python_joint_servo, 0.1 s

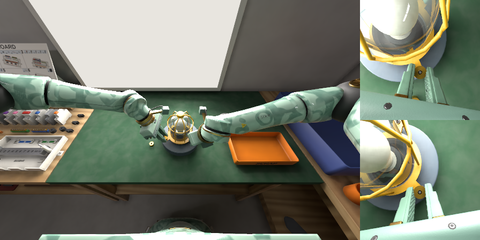R joints 99 30 -113 122 -153 77 61, 452 -71 70, 41 16 -90, 38 -93 1, 19. L joints 105 33 -120 103 -85 48 -53, 458 71 69, -6 -43 -90, -99 14 0, 19. Torso joints 294. Base. Head 0 49. Camera 161 0 527, 66 0 -75, 0 -100 0
right.servo_j([1.721, 0.528, -1.979, 2.136, -2.674, 1.341, 1.072])
right.gripper.move(0.019)
left.servo_j([1.839, 0.570, -2.097, 1.799, -1.478, 0.840, -0.931])
left.gripper.move(0.019)
torso.move(0.294)
base.move(0.000, 0.000, 0.000)
head.move(-0.001, 0.851)

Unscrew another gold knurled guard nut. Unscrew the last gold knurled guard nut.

right.servo_j([1.770, 0.599, -2.031, 2.121, -2.506, 1.079, 0.762])
right.gripper.move(0.000)
left.servo_j([1.879, 0.591, -2.147, 1.926, -1.758, 0.717, -0.289])
left.gripper.move(0.000)
